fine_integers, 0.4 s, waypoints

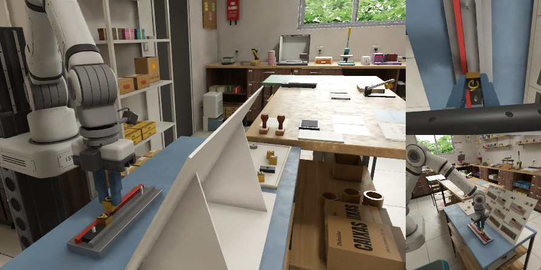R 545 -231 70, 0 0 -100, 99 13 0, 21. Base. Camera 956 -589 364, -45 83 -31, 88 47 -3
54529,-23078,6956,20735,23596,-12,2098,0,0,0

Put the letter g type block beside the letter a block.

54562,-23022,6491,20745,23574,-15,0,-3,0,0
